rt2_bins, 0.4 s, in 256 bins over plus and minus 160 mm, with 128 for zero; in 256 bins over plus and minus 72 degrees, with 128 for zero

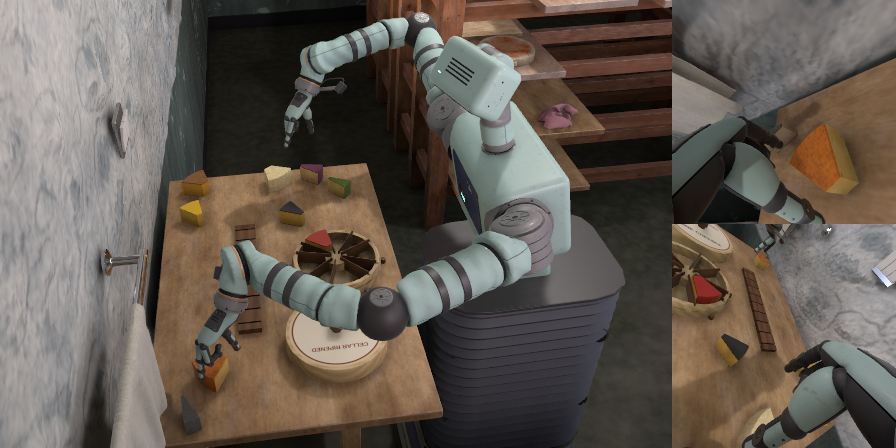R 461 -368 195, 0 0 -100, 76 65 0, 55, tips 13 -7 104, 13 85 105, 5 36 62. L 678 251 88, -9 9 -99, -73 -68 1, 55, tips 12 6 104, 13 -85 105, 5 -37 62. Base. Camera 550 1127 1098, -9 -78 -62, -99 13 -2

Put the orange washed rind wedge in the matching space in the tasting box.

0 128 128 128 128 128 128 80 128 128 128 128 128 128 128 128 128 142 121 126 120 121 125 82 128 128 128 128 128 128 128 128 128 128 128 128
